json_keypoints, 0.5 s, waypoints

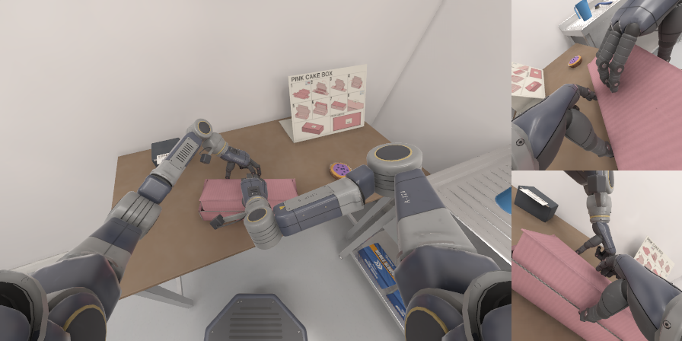R 447 25 92, 34 5 -94, 93 14 34, 85, tips 15 -3 125, 21 97 125, 4 97 126, -12 98 122, -28 98 106. L 551 49 58, -17 -10 -98, -5 99 -9, 96, tips 15 12 123, 23 -97 126, 6 -106 125, -10 -40 67, -22 -39 60. Base. Head 0 50. Camera 111 0 634, 64 0 -77, 0 -100 0
{"right": {"points": [406.8, 19.1, 204.9, 398.4, 18.1, 74.2, 496.1, 32.6, 110.1], "thumb": [15.1, -3.5, 124.7], "index": [20.7, 96.7, 125.1], "middle": [4.3, 96.5, 125.6], "ring": [-12.1, 97.6, 121.8], "little": [-28.1, 97.6, 105.8]}, "left": {"points": [571.1, 60.4, 176.2, 548.2, 106.3, 53.2, 553.9, -9.1, 63.7], "thumb": [15.3, 12.0, 122.5], "index": [22.9, -97.0, 126.4], "middle": [6.4, -106.0, 125.2], "ring": [-10.0, -40.2, 66.5], "little": [-21.6, -39.2, 60.0]}, "base": [0.0, 0.0, 0.000], "head": [-0.001, 0.874]}

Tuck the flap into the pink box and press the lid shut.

{"right": {"points": [401.0, 26.4, 205.0, 391.8, 24.5, 75.0, 486.9, 38.8, 107.8], "thumb": [15.6, -0.3, 125.4], "index": [20.7, 96.8, 125.0], "middle": [4.4, 95.8, 125.2], "ring": [-12.0, 97.8, 121.7], "little": [-27.7, 97.2, 106.8]}, "left": {"points": [571.4, 61.0, 175.5, 548.6, 107.1, 52.6, 553.8, -8.2, 63.0], "thumb": [14.6, 12.0, 122.9], "index": [25.1, -95.2, 127.1], "middle": [6.4, -106.2, 125.2], "ring": [-10.0, -40.3, 66.8], "little": [-20.8, -38.9, 58.9]}, "base": [0.1, -0.5, 0.000], "head": [0.001, 0.874]}
